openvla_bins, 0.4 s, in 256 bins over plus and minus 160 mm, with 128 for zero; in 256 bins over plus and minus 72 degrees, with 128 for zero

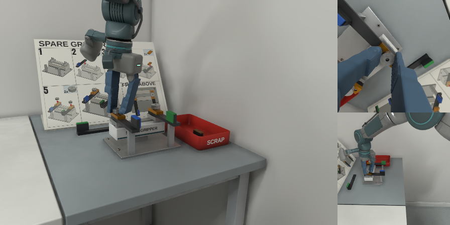R -144 -12 713, -14 94 31, -90 -25 36, 24. Base. Camera 280, 3 -96 -26

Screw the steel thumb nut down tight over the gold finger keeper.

135 127 133 125 211 152 0 128 128 128
